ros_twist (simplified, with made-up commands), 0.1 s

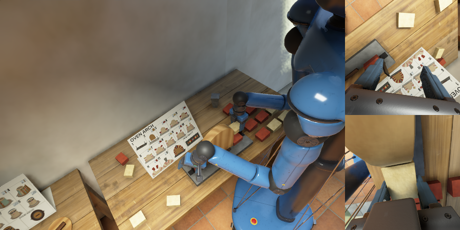R 280 -152 171, 0 0 -100, 80 -60 0, 55. L 467 216 251, 42 0 -91, 89 17 42, 78. Base. Camera 236 648 1194, 33 -58 -74, -93 -32 -16

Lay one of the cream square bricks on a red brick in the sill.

right_twist: {linear: {x: -0.002, y: -0.001, z: -0.111}, angular: {x: 0.00, y: 0.00, z: 0.00}}
right_gripper: {position: 0.043}
left_twist: {linear: {x: 0.000, y: 0.000, z: 0.000}, angular: {x: 0.00, y: 0.00, z: 0.00}}
left_gripper: {position: 0.078}
cmd_vel: {linear: {x: 0.000, y: 0.000}, angular: {z: 0.00}}
